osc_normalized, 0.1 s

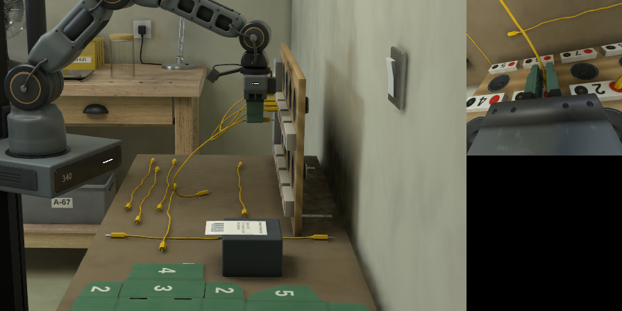R 574 155 208, 0 0 -100, -41 91 0, 11. Base. Camera 1283 -1488 568, -41 88 -25, 91 42 1

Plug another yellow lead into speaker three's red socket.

[0.029, 0.014, -0.001, 0.000, -0.001, -0.007, 0.99, 0.000, 0.000, 0.000]
